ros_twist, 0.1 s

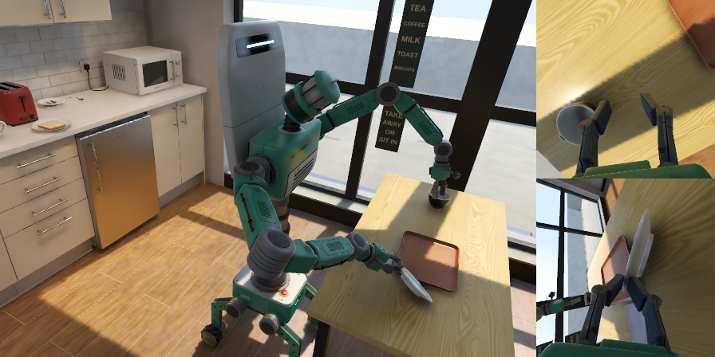R 550 -170 105, 67 55 -49, -38 -31 -87, 8. L 624 404 129, 19 -8 -98, -43 -90 -1, 47. Base. Camera 560 -1238 924, -39 79 -47, 88 46 6

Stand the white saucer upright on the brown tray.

right_twist: {linear: {x: 0.079, y: 0.182, z: -0.009}, angular: {x: -0.10, y: 0.09, z: -0.03}}
right_gripper: {position: 0.000}
left_twist: {linear: {x: 0.005, y: 0.195, z: 0.000}, angular: {x: -0.02, y: 0.00, z: -0.46}}
left_gripper: {position: 0.087}
cmd_vel: {linear: {x: 0.000, y: 0.000}, angular: {z: 0.00}}
